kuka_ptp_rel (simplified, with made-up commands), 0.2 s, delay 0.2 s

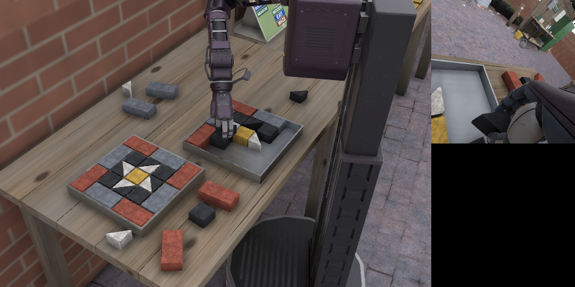R joints 70 32 -113 126 54 -37 1, 267 37 86, 0 1 -100, -20 98 1, 24, tips 13 21 104, 20 57 105, 5 57 105, -9 36 47, -18 35 43. Torso joints 763. Base. Camera 133 1152 1002, 11 -75 -65, -99 -15 0

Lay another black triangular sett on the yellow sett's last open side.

PTP_REL {A1 -0.41, A2 -0.84, A3 -0.90, A4 -0.25, A5 -0.06, A6 0.26, A7 -1.37}
GRIP(9.3)
